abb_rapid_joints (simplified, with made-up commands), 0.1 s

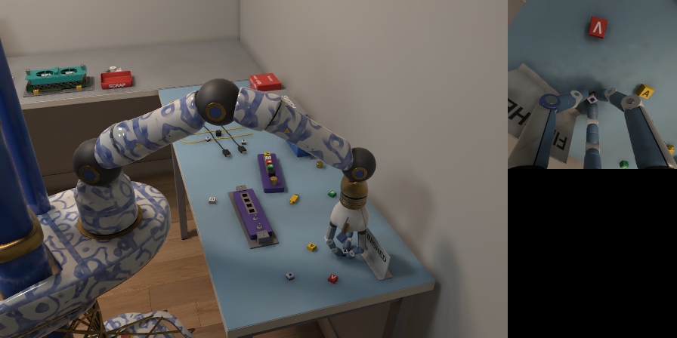R joints 48 53 1 67 -1 60 -134, 460 -436 16, 1 0 -100, 6 100 0, 15, tips 0 -16 147, 12 7 147, -15 9 147. Torso joints 485. Base. Camera -258 -909 806, 55 63 -55, 76 -66 1
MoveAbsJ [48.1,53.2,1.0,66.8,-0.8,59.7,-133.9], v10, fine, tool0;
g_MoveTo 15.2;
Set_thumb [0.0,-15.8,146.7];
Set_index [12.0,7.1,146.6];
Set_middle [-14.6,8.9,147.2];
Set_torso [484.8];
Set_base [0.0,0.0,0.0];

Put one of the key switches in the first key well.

g_MoveTo 0.0;
Set_thumb [0.0,-7.8,144.6];
Set_index [8.0,4.1,144.6];
Set_middle [-6.6,3.9,144.2];
Set_base [0.1,0.0,0.0];
